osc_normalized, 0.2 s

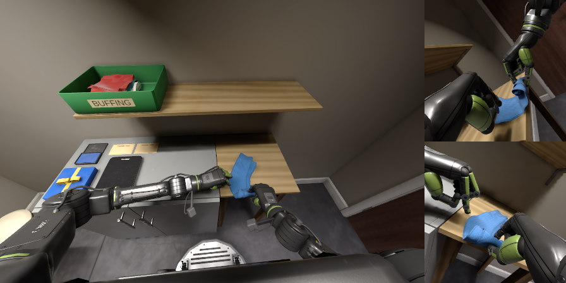R 321 -191 839, 35 17 -92, 94 -8 34, 0, tips 16 38 123, 16 57 125, 7 45 62, -10 43 56, -22 42 51. L 369 -102 861, 16 -66 -74, -16 72 -68, 0, tips 21 -43 80, 18 -45 123, 6 -43 74, -10 -40 66, -22 -38 60. Base. Camera 100 -7 1440, 67 -5 -74, -8 -100 0

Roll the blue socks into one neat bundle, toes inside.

[-0.002, 0.000, 0.000, 0.039, 0.178, 0.000, 1.00, 0.000, 0.000, 0.000, 0.000, 0.000, 0.000, 0.000, 0.000, 0.000, 0.000, 0.000, 0.000, 0.000, 0.000, 0.000, -0.014, 0.000, 0.000, 0.000, 0.000, 0.000, 1.00, 0.000, 0.000, 0.000, 0.000, 0.000, 0.000, 0.000, 0.000, 0.000, 0.000, 0.000, 0.000, 0.000, 0.000, 0.000, 0.000, 0.000, 0.000]
